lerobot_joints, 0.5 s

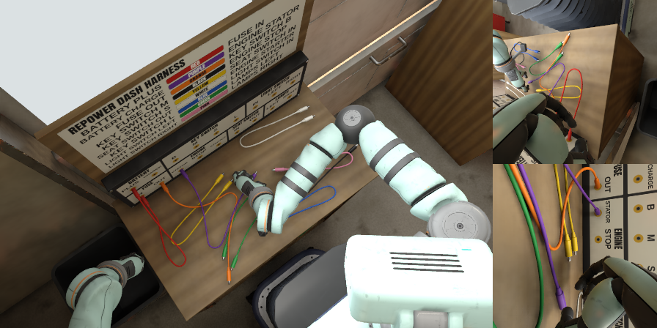R joints 87 26 -93 110 72 -126 116, 473 -30 20, 28 -54 -80, 92 40 5, 17, tips 14 18 91, 14 59 91, 5 36 62. L joints 82 103 -72 120 123 -66 -68, 465 358 166, 57 30 -76, 22 84 50, 10, tips 15 -23 90, 15 -56 91, 5 -36 62. Torso joints 208. Base. Camera 242 160 1075, 25 -18 -95, -60 -80 0
{"right_j1.pos": 87.5, "right_j2.pos": 25.8, "right_j3.pos": -92.5, "right_j4.pos": 109.6, "right_j5.pos": 72.4, "right_j6.pos": -126.1, "right_j7.pos": 116.3, "right_grip.pos": 21, "right_thumb_x.pos": 13.8, "right_thumb_y.pos": 18.4, "right_thumb_z.pos": 90.5, "right_index_x.pos": 14.0, "right_index_y.pos": 59.4, "right_index_z.pos": 91.2, "right_middle_x.pos": 5.4, "right_middle_y.pos": 36.4, "right_middle_z.pos": 61.9, "left_j1.pos": 81.8, "left_j2.pos": 103.3, "left_j3.pos": -71.8, "left_j4.pos": 119.8, "left_j5.pos": 123.1, "left_j6.pos": -66.5, "left_j7.pos": -67.8, "left_grip.pos": 13, "left_thumb_x.pos": 14.7, "left_thumb_y.pos": -23.1, "left_thumb_z.pos": 90.1, "left_index_x.pos": 15.0, "left_index_y.pos": -55.6, "left_index_z.pos": 91.5, "left_middle_x.pos": 5.2, "left_middle_y.pos": -36.2, "left_middle_z.pos": 62.2, "t1.pos": 208.0, "forward.pos": 0.0, "left.pos": 0.0, "turn_left.pos": 0.0}

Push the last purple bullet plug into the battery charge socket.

{"right_j1.pos": 87.7, "right_j2.pos": 26.2, "right_j3.pos": -91.6, "right_j4.pos": 108.3, "right_j5.pos": 74.2, "right_j6.pos": -124.3, "right_j7.pos": 113.1, "right_grip.pos": 14, "right_thumb_x.pos": 13.7, "right_thumb_y.pos": 22.0, "right_thumb_z.pos": 89.6, "right_index_x.pos": 14.4, "right_index_y.pos": 52.9, "right_index_z.pos": 90.3, "right_middle_x.pos": 5.2, "right_middle_y.pos": 36.4, "right_middle_z.pos": 62.1, "left_j1.pos": 81.8, "left_j2.pos": 103.3, "left_j3.pos": -71.8, "left_j4.pos": 119.8, "left_j5.pos": 123.1, "left_j6.pos": -66.5, "left_j7.pos": -67.8, "left_grip.pos": 13, "left_thumb_x.pos": 14.6, "left_thumb_y.pos": -22.9, "left_thumb_z.pos": 90.1, "left_index_x.pos": 15.0, "left_index_y.pos": -55.5, "left_index_z.pos": 91.5, "left_middle_x.pos": 5.2, "left_middle_y.pos": -36.2, "left_middle_z.pos": 62.3, "t1.pos": 208.0, "forward.pos": 0.0, "left.pos": 0.0, "turn_left.pos": 0.0}
